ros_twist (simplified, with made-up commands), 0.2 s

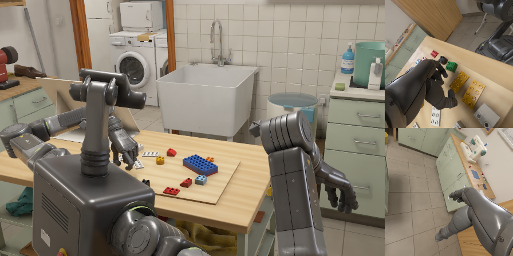R 329 -406 232, 0 0 -100, 98 -20 0, 96, tips 15 -12 123, 21 106 124, 4 106 125, -13 107 122, -28 104 102. L 337 362 40, 1 0 -100, -6 100 -1, 21, tips 17 -22 106, 17 -72 107, 6 -44 74, -10 -40 66, -21 -39 60. Base. Camera -296 -776 687, 60 71 -36, 76 -65 -3

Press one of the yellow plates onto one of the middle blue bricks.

right_twist: {linear: {x: 0.002, y: -0.001, z: -0.001}, angular: {x: 0.00, y: 0.00, z: 0.00}}
right_gripper: {position: 0.096}
right_thumb: {thumb_x: 0.000, thumb_y: 0.000, thumb_z: 0.000}
right_index: {index_x: 0.000, index_y: 0.000, index_z: 0.000}
right_middle: {middle_x: 0.000, middle_y: 0.000, middle_z: 0.000}
right_ring: {ring_x: 0.000, ring_y: 0.000, ring_z: 0.000}
right_little: {little_x: 0.000, little_y: 0.000, little_z: 0.000}
left_twist: {linear: {x: -0.003, y: 0.000, z: -0.014}, angular: {x: 0.00, y: 0.00, z: 0.00}}
left_gripper: {position: 0.021}
left_thumb: {thumb_x: 0.000, thumb_y: 0.000, thumb_z: 0.000}
left_index: {index_x: 0.000, index_y: 0.000, index_z: 0.000}
left_middle: {middle_x: 0.000, middle_y: 0.000, middle_z: 0.000}
left_ring: {ring_x: 0.000, ring_y: 0.000, ring_z: 0.000}
left_little: {little_x: 0.000, little_y: 0.000, little_z: 0.000}
cmd_vel: {linear: {x: 0.000, y: 0.000}, angular: {z: 0.00}}
